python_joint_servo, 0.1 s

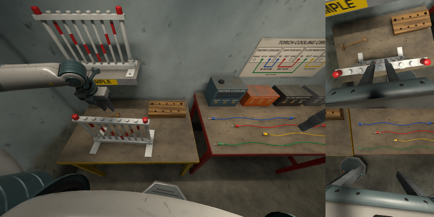R joints 6 101 4 116 105 -94 27, 410 -537 481, 0 0 -100, 0 -100 0, 128. L joints 111 73 -114 136 -101 78 -111, 469 367 370, 23 2 -97, 10 -100 0, 36. Torso joints 825. Base. Camera 129 11 827, 64 10 -76, 15 -99 0
right.servo_j([0.098, 1.771, 0.075, 2.031, 1.826, -1.635, 0.466])
right.gripper.move(0.128)
left.servo_j([1.935, 1.269, -1.992, 2.369, -1.768, 1.357, -1.931])
left.gripper.move(0.036)
torso.move(0.825)
base.move(0.000, 0.000, 0.000)

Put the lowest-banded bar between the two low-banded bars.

right.servo_j([0.101, 1.770, 0.073, 2.031, 1.826, -1.636, 0.466])
left.servo_j([1.973, 1.198, -1.949, 2.258, -1.685, 1.376, -1.983])
